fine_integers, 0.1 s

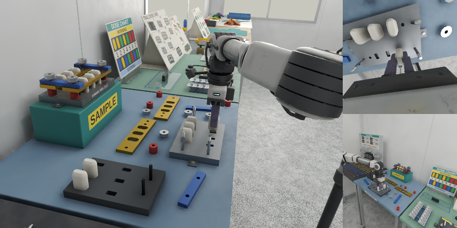R 575 -58 58, 0 0 -100, -8 -100 0, 18. Base. Camera 596 683 429, 13 -89 -44, -99 -16 4
57520,-5817,5797,-31389,1198,-11,1804,0,0,0

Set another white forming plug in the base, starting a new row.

57519,-5817,4897,-31388,1208,-22,4,-24,-15,0
